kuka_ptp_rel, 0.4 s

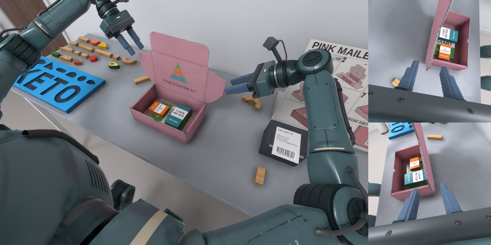R joints 77 48 -60 72 124 -84 -62, 549 -199 949, 1 81 -59, 100 -4 -3, 40. L joints 89 39 -67 64 116 -94 -60, 563 186 974, -5 -64 -77, -100 3 4, 42. Torso joints 259. Base. Camera 114 -257 1303, 53 29 -80, 46 -89 -1

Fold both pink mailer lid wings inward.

R: PTP_REL {A1 -2.51, A2 -2.25, A3 -1.17, A4 3.53, A5 -2.89, A6 5.62, A7 2.35}
L: PTP_REL {A1 -3.20, A2 -1.09, A3 -1.80, A4 4.45, A5 -0.81, A6 5.86, A7 1.67}
